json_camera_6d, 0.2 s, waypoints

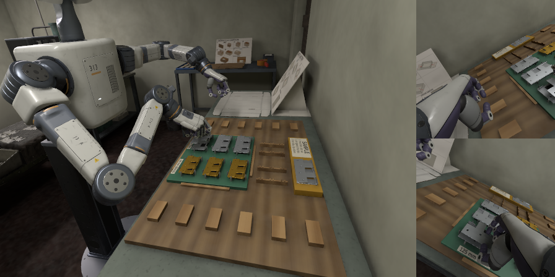R -37 -6 898, 16 73 66, 98 -2 -21, 13, tips 17 28 106, 17 67 108, 6 44 63, -10 42 56, -22 42 51. L 49 -182 1048, 6 98 21, -94 -2 33, 4, tips 18 -34 107, 18 -61 108, 6 -44 74, -10 -40 66, -21 -39 59. Base. Camera 1296, -6 -89 -45
{"right": {"position": [-0.037, -0.006, 0.898], "rotation": [0.141, -0.679, 0.721, 0.977, -0.023, -0.213], "gripper": 0.013, "thumb": [0.017, 0.028, 0.106], "index": [0.017, 0.067, 0.108], "middle": [0.006, 0.044, 0.063], "ring": [-0.010, 0.042, 0.056], "little": [-0.022, 0.042, 0.051]}, "left": {"position": [0.049, -0.182, 1.048], "rotation": [-0.324, 0.219, -0.920, -0.944, -0.016, 0.329], "gripper": 0.004, "thumb": [0.018, -0.034, 0.107], "index": [0.018, -0.061, 0.108], "middle": [0.006, -0.044, 0.074], "ring": [-0.010, -0.040, 0.066], "little": [-0.021, -0.039, 0.059]}, "base": [0.000, 0.000, 0.000]}

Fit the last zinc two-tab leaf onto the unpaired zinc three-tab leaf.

{"right": {"position": [-0.035, 0.000, 0.906], "rotation": [0.142, -0.679, 0.720, 0.977, -0.018, -0.210], "gripper": 0.000, "thumb": [0.018, 0.036, 0.103], "index": [0.019, 0.060, 0.105], "middle": [0.006, 0.044, 0.063], "ring": [-0.011, 0.043, 0.056], "little": [-0.022, 0.042, 0.051]}, "left": {"position": [0.049, -0.182, 1.048], "rotation": [-0.324, 0.219, -0.920, -0.944, -0.015, 0.329], "gripper": 0.004, "thumb": [0.018, -0.034, 0.107], "index": [0.018, -0.061, 0.108], "middle": [0.006, -0.044, 0.074], "ring": [-0.010, -0.040, 0.066], "little": [-0.021, -0.039, 0.059]}, "base": [0.000, 0.000, 0.000]}
